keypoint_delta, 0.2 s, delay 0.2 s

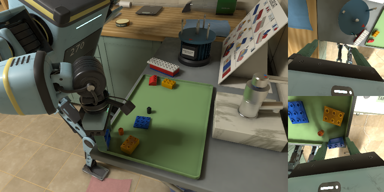R -133 439 360, 0 100 1, -5 1 -100, 60. L 168 175 956, 0 100 0, -41 0 -91, 110. Camera 475, -3 63 77, 100 5 0

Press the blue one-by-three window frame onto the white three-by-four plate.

R500505500 L500500500
